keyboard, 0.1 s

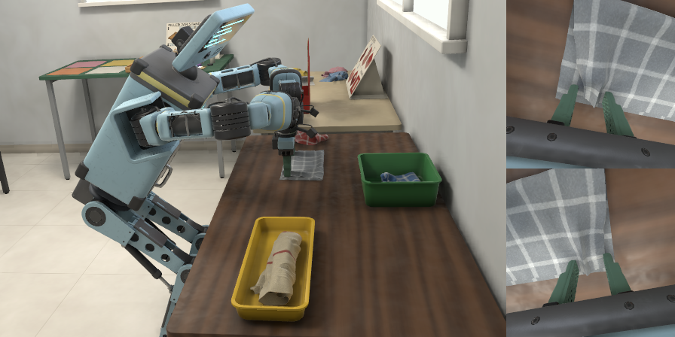R 75 623 1614, 0 100 4, -11 4 -99, 36. L 101 623 1805, 0 100 -2, -12 -2 -99, 36. Base. Camera 645, -2 35 93, 100 6 0

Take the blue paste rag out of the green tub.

R> r6 L> r6 w1
